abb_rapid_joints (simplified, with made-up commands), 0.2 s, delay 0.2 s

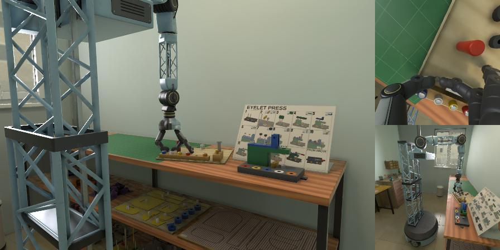R joints -22 79 0 101 35 0 30, 564 205 31, 1 0 -100, 73 -68 0, 8, tips 0 -17 158, 30 108 170, 0 14 160, -30 108 170. Torso joints 893. Base. Camera -396 -732 332, 76 64 -12, 65 -76 -1
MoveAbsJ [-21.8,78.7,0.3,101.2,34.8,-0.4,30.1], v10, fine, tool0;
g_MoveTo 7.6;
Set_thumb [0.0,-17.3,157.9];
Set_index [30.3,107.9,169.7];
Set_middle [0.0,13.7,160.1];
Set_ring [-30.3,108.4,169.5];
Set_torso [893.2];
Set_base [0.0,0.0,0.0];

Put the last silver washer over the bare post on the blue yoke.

MoveAbsJ [-17.3,68.6,-0.6,110.1,32.4,1.4,27.9], v300, fine, tool0;
g_MoveTo 0.0;
Set_thumb [0.0,-15.0,156.5];
Set_index [30.3,102.1,173.1];
Set_middle [0.0,9.1,157.5];
Set_ring [-30.3,102.6,172.9];
